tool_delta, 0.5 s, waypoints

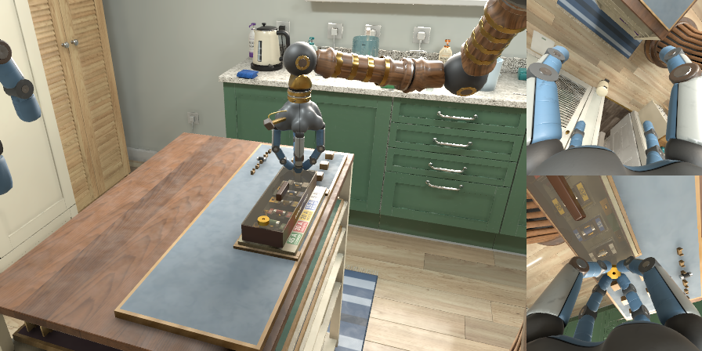R 85 560 1134, 0 100 -1, 3 1 100, 20, tips 0 -20 179, 20 0 178, 1 19 179, -20 0 179. L -296 153 355, 0 100 0, 49 0 87, 195, tips 0 110 179, 110 0 179, 0 -110 179, -110 0 179. Base. Camera 664, -1 46 89, 100 2 0

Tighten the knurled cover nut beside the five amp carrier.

R500499501499500580485t500507496i489501495m497487493r512500494 L500499500500500500500 B500500500
